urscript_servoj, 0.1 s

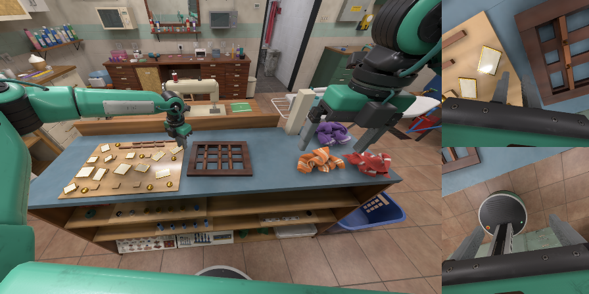R joints 120 54 -83 126 -56 104 -103, 385 -218 315, 0 0 -100, 0 -100 0, 110. L joints 106 39 -115 95 -78 74 25, 621 214 71, 0 0 -100, -46 -89 1, 21. Torso joints 596. Base. Camera 137 5 532, 72 5 -69, 6 -100 0
servoj([2.0949, 0.9428, -1.4412, 2.1976, -0.9832, 1.8161, -1.7914]) # right
rq_move(0) # right
servoj([1.8515, 0.6737, -2.0100, 1.6617, -1.3659, 1.2932, 0.4341]) # left
rq_move(206) # left
set_torso([0.596])
set_base([0.000, 0.000, 0.0000])

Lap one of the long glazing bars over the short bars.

servoj([1.8310, 0.7326, -1.9955, 1.5745, -1.3727, 1.3216, 0.0378]) # left
set_base([0.000, 0.000, -0.0003])
